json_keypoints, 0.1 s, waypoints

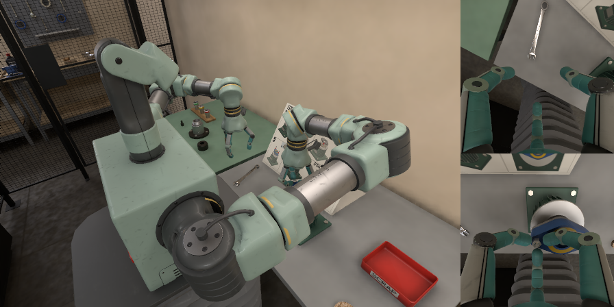R 453 46 161, 0 0 -100, -49 -87 0, 20, tips 0 -18 132, 16 9 132, -16 9 132. L 382 304 199, 0 0 -100, 89 -45 0, 81, tips 0 49 147, 42 -24 147, -42 -24 147. Base. Camera -18 -445 758, 36 74 -57, 86 -50 -10
{"right": {"points": [453.0, 46.0, 280.7, 462.8, 63.9, 160.8, 443.1, 28.8, 160.7], "thumb": [0.0, -18.1, 132.0], "index": [15.8, 9.2, 132.3], "middle": [-15.5, 9.0, 132.2]}, "left": {"points": [381.9, 303.9, 319.0, 427.0, 281.0, 199.0, 337.1, 326.7, 198.9], "thumb": [0.0, 48.9, 147.1], "index": [41.9, -24.1, 146.9], "middle": [-41.6, -23.9, 147.0]}, "base": [0.0, 0.0, 0.000]}

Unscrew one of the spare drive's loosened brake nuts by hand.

{"right": {"points": [453.9, 46.9, 280.4, 473.6, 50.2, 160.4, 434.3, 43.8, 160.4], "thumb": [0.0, -17.5, 131.6], "index": [15.8, 8.8, 131.9], "middle": [-15.4, 8.8, 132.1]}, "left": {"points": [381.5, 304.8, 318.7, 427.6, 281.5, 199.1, 336.9, 326.8, 198.3], "thumb": [0.0, 49.1, 147.1], "index": [42.3, -24.3, 147.0], "middle": [-41.9, -24.2, 147.0]}, "base": [0.6, 0.4, -0.001]}
